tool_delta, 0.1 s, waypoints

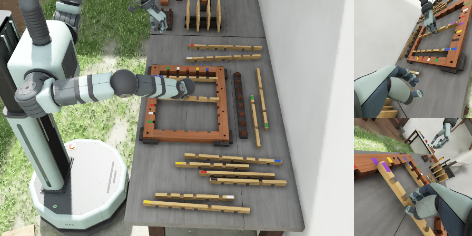R 29 1124 1087, 2 100 7, -5 -7 100, 7, tips 13 30 104, 19 50 105, 4 49 105, -9 36 47. L -82 1009 1416, 0 100 1, -89 0 45, 17, tips 12 -25 104, 20 -54 105, 6 -54 105, -8 -34 55. Base. Camera 1160, 1 76 65, 100 -1 0

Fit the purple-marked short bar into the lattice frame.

R500498502500500499493t501519492i500492497m500491496r500499501 L501500500500500499501t500499500i500501500m500500500r500500499 B501500500
